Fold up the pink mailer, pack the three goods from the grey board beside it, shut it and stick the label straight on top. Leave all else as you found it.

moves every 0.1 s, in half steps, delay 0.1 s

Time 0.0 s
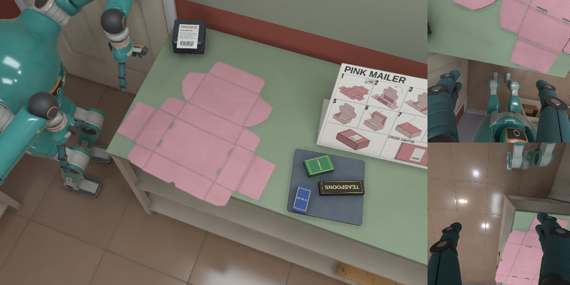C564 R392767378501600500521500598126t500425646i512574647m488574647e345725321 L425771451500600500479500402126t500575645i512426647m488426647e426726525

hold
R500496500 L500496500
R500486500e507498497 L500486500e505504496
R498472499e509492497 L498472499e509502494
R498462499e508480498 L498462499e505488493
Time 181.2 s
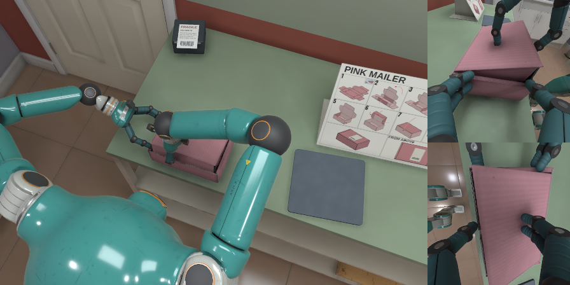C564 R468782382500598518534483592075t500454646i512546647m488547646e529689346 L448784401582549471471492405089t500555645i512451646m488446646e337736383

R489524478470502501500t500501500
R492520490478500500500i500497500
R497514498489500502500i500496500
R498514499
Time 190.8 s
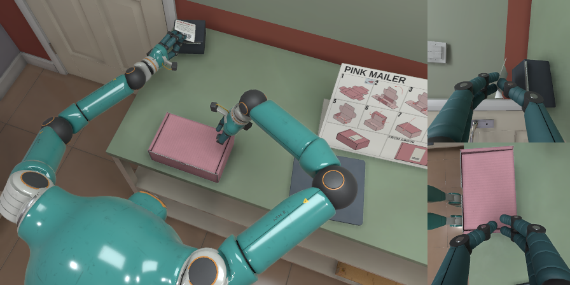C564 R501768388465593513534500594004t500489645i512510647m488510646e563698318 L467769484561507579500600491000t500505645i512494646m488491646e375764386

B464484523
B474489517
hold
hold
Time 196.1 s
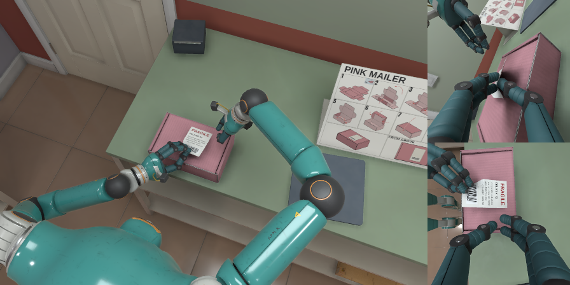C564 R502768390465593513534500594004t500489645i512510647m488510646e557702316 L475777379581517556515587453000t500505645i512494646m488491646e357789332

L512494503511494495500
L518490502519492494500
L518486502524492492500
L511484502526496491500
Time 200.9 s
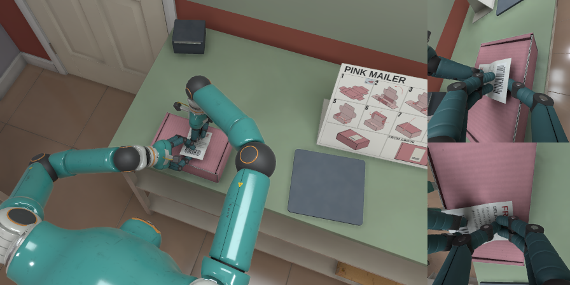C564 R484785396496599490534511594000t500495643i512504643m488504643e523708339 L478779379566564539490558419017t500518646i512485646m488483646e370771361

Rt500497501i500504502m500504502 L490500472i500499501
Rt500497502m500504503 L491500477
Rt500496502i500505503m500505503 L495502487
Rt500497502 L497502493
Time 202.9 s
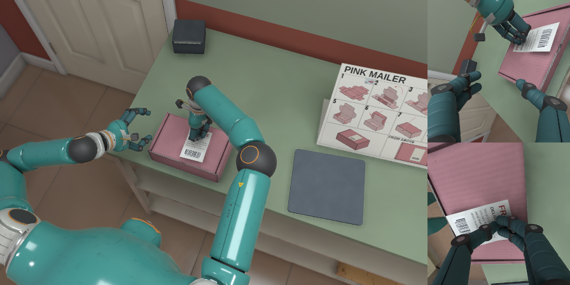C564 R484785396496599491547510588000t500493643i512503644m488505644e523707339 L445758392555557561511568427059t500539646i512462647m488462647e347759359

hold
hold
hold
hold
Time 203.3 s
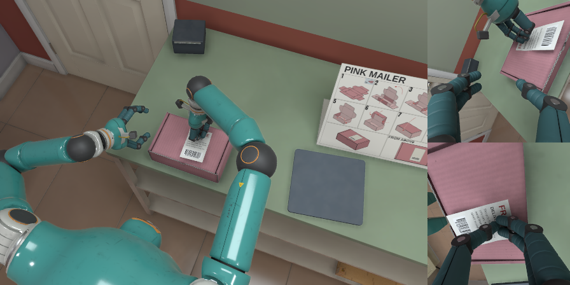C564 R484784396496599491547510588000t500493644i512503644m488505644e523707339 L445758393554556562512568428059t500539646i512462647m488462647e346759359

hold
Ri500506503 L501502503
hold
hold
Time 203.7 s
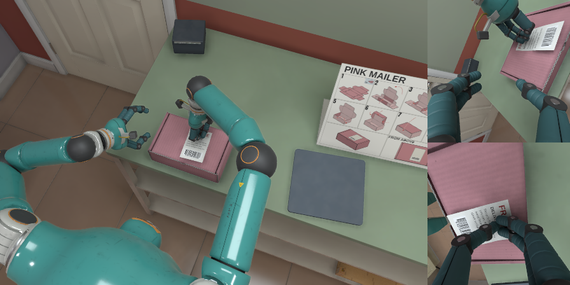C564 R484784396496599491547510588000t500493644i512503644m488505644e523707339 L445758393554556562512568428060t500539646i512462647m488462647e346759359

hold
R498514496503498499500t500496502m500505503
R496514492506498499500t500494502i500508503m500507503
R495512489507498497500t500490502i500512503m500511503
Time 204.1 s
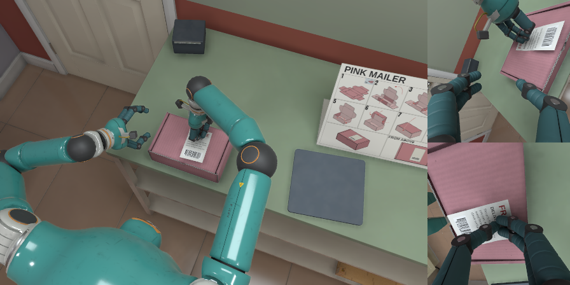C564 R484784396496600492546509588000t500493644i512504644m488505644e524707339 L445758393554556562512568428060t500539646i512462647m488462647e346759359

R495512489505498496500t500493501i500510502m500508502
R495512489504498498500t500487501i500516502m500515502
R497512491t500491502i500513503m500512503
R497512491500498500500t500483502i500520503m500519503
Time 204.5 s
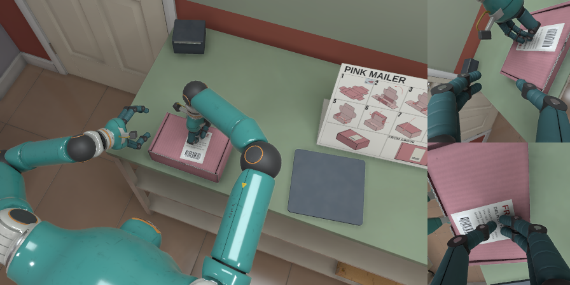C564 R483784394498600497545504589010t500485644i512512644m488513644e526704337 L445758393554556562512568428060t500539646i512462647m488462647e346759359

R498512492501496498500t500487502
R500514493t500482501i500523502m500522502
R500514493501498498500
R502514494501498498500t500486499i500523501m500522501
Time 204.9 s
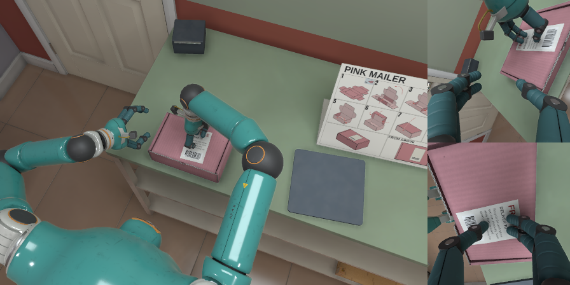C564 R482784392499600498544502590033t500472646i512522645m488522645e527703337 L445758393554556562512569428060t500539646i512462647m488462647e346759359

R502514494500498500500t500493500i500523501m500522501
R502514494500498500500t500500499i500522500m500521501
R502514494500498500500t500501500i500521500m500521500
R503514495500498500500
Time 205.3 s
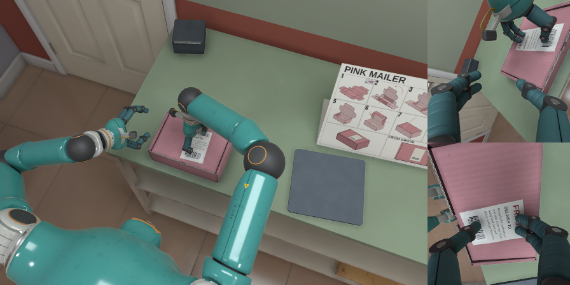C564 R481784391500600500542500591060t500461645i512539645m488537645e528702336 L445758393554556562512568428060t500539646i512462647m488462647e346759359

R503514492t500496501i500514500m500518500
R503514492497498501500i500509500m500513500
R502514494497496501500t500494500i500509500m500513500
R502512494i500497501m500510501
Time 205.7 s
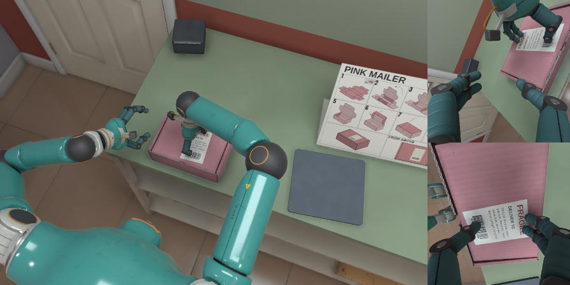C564 R481784389501600502540498591077t500459646i512555645m488550645e529701336 L445758393554556562512568428060t500539646i512462647m488462647e346759359

R502512494499498502500i500493501m500508501
Rt500504500i500494502m500497502
R504508498t500513499i500490501m500488501
R508492496494496501500t500508500i500494501m500491501
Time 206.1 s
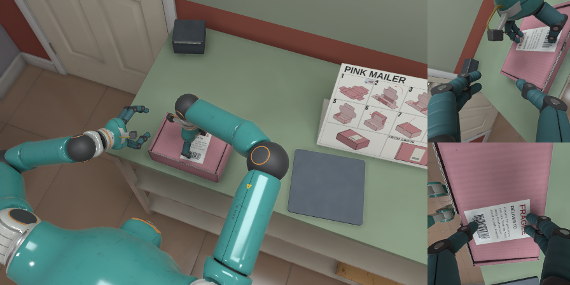C564 R481784388501600504539496592081t500455645i512554646m488552646e529700336 L445758393554556562512568428060t500539646i512462647m488462647e346759359

R514472490496494502500
R526446491500494510500t500491500i500494500m500498500e540470474
R540436491505494518500t500491500e561468460
R550446490508496524500e575482450
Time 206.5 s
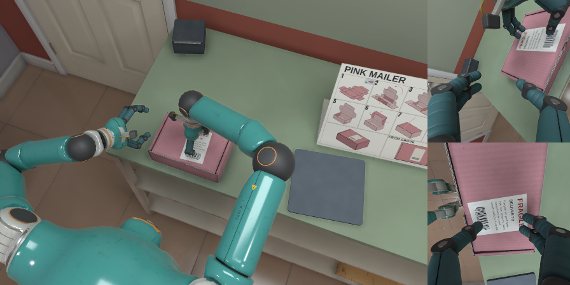C564 R484778387499600503536498593067t500462645i512548647m488544647e533697333 L445758393554556562512568428060t500539646i512462647m488462647e346759359

R553462493509498530500
R553468493509498530500
R551472493509498530500
R539474495508500524500
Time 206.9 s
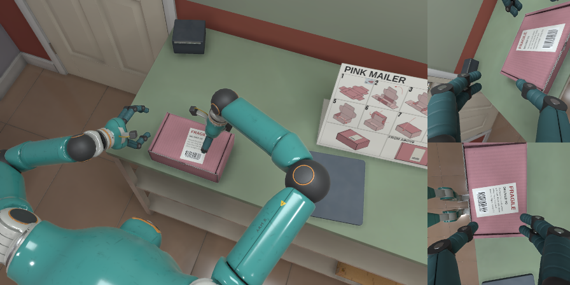C564 R494768385478597509534499594072t500455645i512544647m488544646e551695321 L445758393554556562512568428060t500539646i512462647m488462647e346759359

R529484496505500518500
R516492498
hold
hold
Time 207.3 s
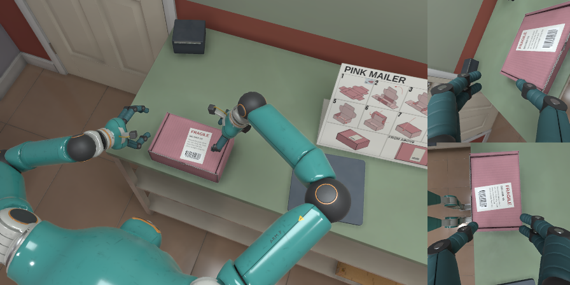C564 R501764385465593513534500594072t500455645i512544647m488544646e559698313 L445758393554556562512568428060t500539646i512462647m488462647e346759359

hold
hold
hold
hold
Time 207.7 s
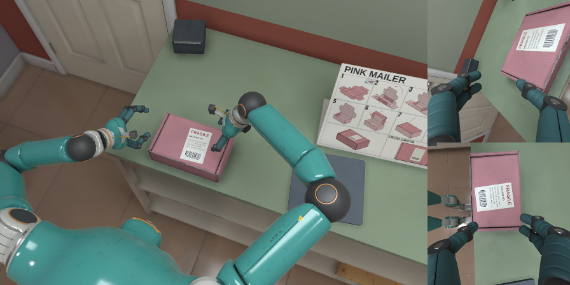C564 R501764385465593513534500594072t500455645i512544647m488544646e559698313 L445758393554556562512568428060t500539646i512462647m488462647e346759359

hold
hold
hold
hold
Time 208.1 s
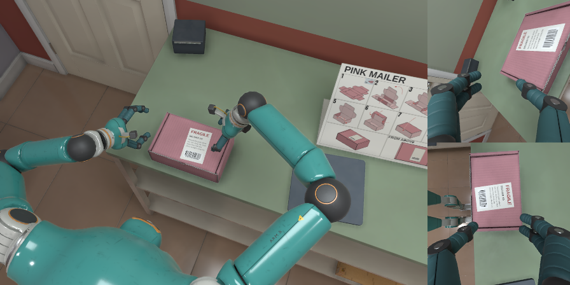C564 R501764385465593513534500594072t500455645i512544647m488544646e559698313 L445758393554556562512568428060t500539646i512462647m488462647e346759359

done
